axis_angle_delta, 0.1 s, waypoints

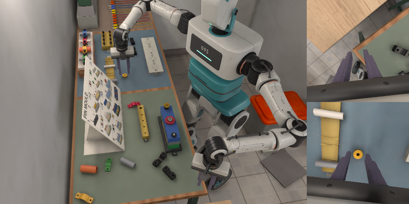R 360 -414 41, 0 0 -100, -90 44 0, 39. L 472 414 88, 0 0 -100, 57 -82 0, 31. Base. Camera 933 717 1110, -39 -56 -73, -82 57 0

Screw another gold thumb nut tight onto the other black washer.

right position: 0.0 0.1 -0.2; rotation: -0.48 -0.43 0.76 0.2
left position: 0.0 -0.1 0.0; rotation: -0.29 0.93 0.21 0.1
base: 0.0 0.0 0.0
